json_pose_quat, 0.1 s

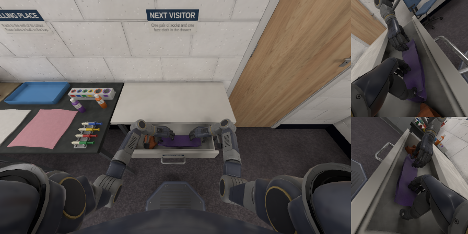R 436 -146 709, 2 10 -99, 17 98 10, 66, tips 16 4 123, 21 85 125, 4 84 125, -13 82 121, -27 84 109. L 437 62 712, 3 -11 -99, -18 98 -11, 54, tips 15 -17 123, 21 -86 125, 4 -86 125, -12 -81 122, -28 -84 109. Base. Head 0 55. Camera 104 -1 1459, 57 0 -82, 0 -100 0
{"right": {"position": [0.436, -0.146, 0.709], "rotation": [0.004, 0.086, 0.995, 0.052], "gripper": 0.066, "thumb": [0.016, 0.004, 0.123], "index": [0.021, 0.085, 0.125], "middle": [0.004, 0.084, 0.125], "ring": [-0.013, 0.082, 0.121], "little": [-0.027, 0.084, 0.109]}, "left": {"position": [0.437, 0.062, 0.712], "rotation": [0.008, -0.090, 0.994, -0.055], "gripper": 0.054, "thumb": [0.015, -0.017, 0.123], "index": [0.021, -0.086, 0.125], "middle": [0.004, -0.086, 0.125], "ring": [-0.012, -0.081, 0.122], "little": [-0.028, -0.084, 0.109]}, "base": [0.000, 0.000, 0.000], "head": [0.001, 0.961]}

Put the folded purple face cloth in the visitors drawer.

{"right": {"position": [0.436, -0.149, 0.708], "rotation": [0.002, 0.086, 0.995, 0.050], "gripper": 0.063, "thumb": [0.015, 0.010, 0.123], "index": [0.021, 0.080, 0.125], "middle": [0.004, 0.082, 0.125], "ring": [-0.013, 0.078, 0.121], "little": [-0.027, 0.081, 0.109]}, "left": {"position": [0.436, 0.066, 0.708], "rotation": [0.006, -0.090, 0.994, -0.054], "gripper": 0.077, "thumb": [0.015, 0.001, 0.122], "index": [0.021, -0.087, 0.125], "middle": [0.004, -0.089, 0.124]}}
